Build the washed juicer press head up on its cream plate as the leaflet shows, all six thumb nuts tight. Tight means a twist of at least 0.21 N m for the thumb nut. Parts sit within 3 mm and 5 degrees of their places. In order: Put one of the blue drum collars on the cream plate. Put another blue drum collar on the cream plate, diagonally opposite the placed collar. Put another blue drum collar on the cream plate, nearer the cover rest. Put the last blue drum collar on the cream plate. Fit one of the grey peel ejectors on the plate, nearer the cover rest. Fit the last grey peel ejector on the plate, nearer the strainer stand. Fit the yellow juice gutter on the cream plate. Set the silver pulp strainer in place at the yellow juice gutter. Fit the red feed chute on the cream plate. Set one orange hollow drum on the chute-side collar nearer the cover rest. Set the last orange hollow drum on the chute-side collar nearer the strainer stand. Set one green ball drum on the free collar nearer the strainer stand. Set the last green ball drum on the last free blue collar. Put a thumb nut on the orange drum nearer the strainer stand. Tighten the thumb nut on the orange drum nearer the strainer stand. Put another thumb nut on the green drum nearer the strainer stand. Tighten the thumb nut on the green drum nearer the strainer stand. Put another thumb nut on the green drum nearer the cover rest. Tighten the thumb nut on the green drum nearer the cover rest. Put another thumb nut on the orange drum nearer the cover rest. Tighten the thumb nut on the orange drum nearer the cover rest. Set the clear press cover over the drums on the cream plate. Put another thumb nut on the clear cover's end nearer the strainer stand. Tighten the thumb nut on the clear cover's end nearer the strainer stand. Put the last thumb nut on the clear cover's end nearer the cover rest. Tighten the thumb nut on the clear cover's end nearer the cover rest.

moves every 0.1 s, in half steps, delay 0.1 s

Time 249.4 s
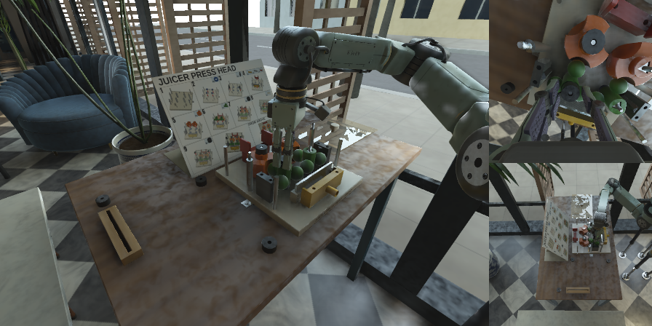C533 R527580375500600500546500589039e610533406

R500500500
hold
hold
hold
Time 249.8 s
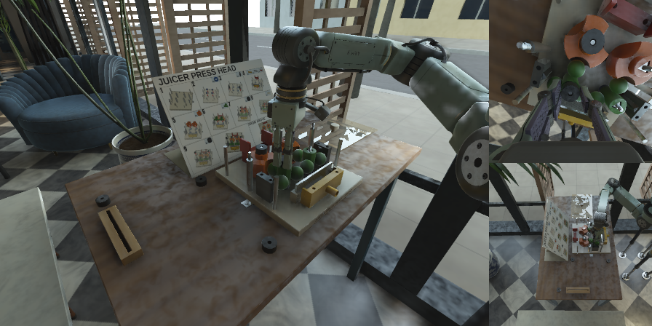C533 R527580375500600500547499588030e610533406

hold
hold
hold
R500500500498502501500
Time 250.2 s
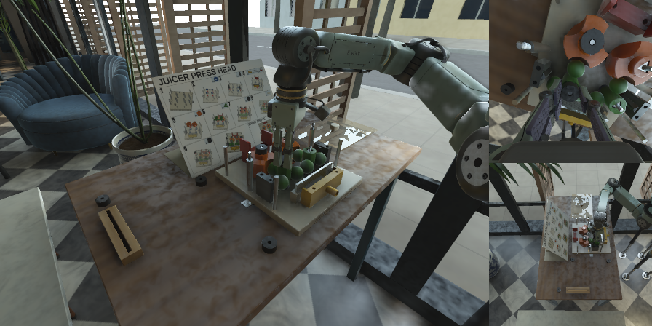C533 R527580375500600500547499588029e610533406

R500500500498516501500
R500500500500536500500
R500500500500568500500
R500500500500594500500e510460489
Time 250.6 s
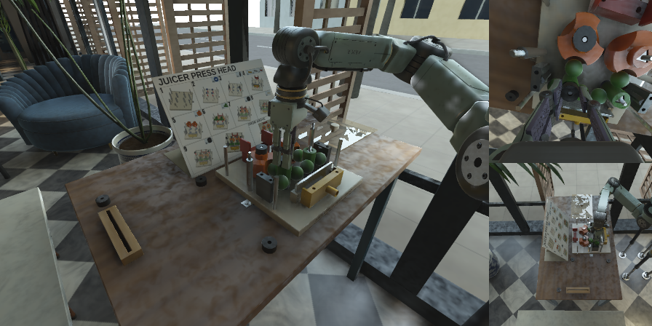C533 R527580375500600500563500577029e611532405

R498500501500606500500
R498500501501608502500
R498500501501608502500
R498500501501608502500e504484494
